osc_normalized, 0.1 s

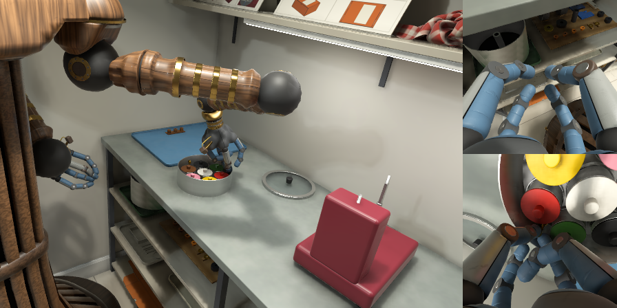R 558 -418 886, 24 -24 -94, 71 70 0, 0, tips 0 -11 179, -26 0 121, 0 8 178, -40 0 179. L 350 66 762, 57 -66 -49, -32 -73 60, 29, tips 0 25 178, 24 0 178, 0 -24 178, -24 0 178. Base. Camera -540 -890 1495, 84 35 -42, 43 -89 12

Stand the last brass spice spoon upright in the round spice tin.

[0.002, 0.003, -0.002, 0.000, 0.000, 0.000, 1.00, 0.000, 0.000, 0.000, 0.000, 0.000, 0.000, 0.000, 0.000, 0.000, 0.000, 0.000, 0.000, 0.000, 0.000, 0.000, 0.000, 0.000, 0.000, 0.70, 0.000, 0.000, 0.000, 0.000, 0.000, 0.000, 0.000, 0.000, 0.000, 0.000, 0.000, 0.000, 0.000, 0.000, 0.000]
